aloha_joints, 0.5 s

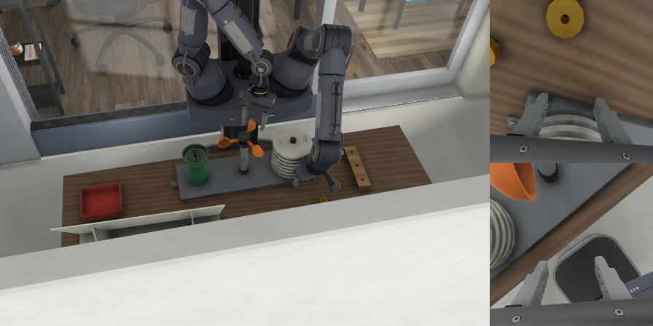R joints -63 28 -14 127 -30 43 -75, 290 -23 78, 20 -13 -97, -53 -85 1, 55. L joints -17 55 -15 76 1 69 27, 502 108 14, -30 -10 -95, 31 -95 1, 55. Torso joints 483. Base. Camera 1418 -252 1262, -63 11 -77, 16 99 1
[-0.302, 0.955, -0.262, 1.329, 0.020, 1.205, 0.466, 0.50, -1.106, 0.497, -0.248, 2.214, -0.523, 0.757, -1.311, 0.50, 0.483, 0.000, 0.000, 0.000]

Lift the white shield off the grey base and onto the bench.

[-0.302, 0.955, -0.263, 1.329, 0.020, 1.205, 0.467, 0.50, -0.997, 0.710, -0.150, 2.150, -0.835, 0.412, -1.801, 0.50, 0.483, 0.000, 0.000, 0.000]
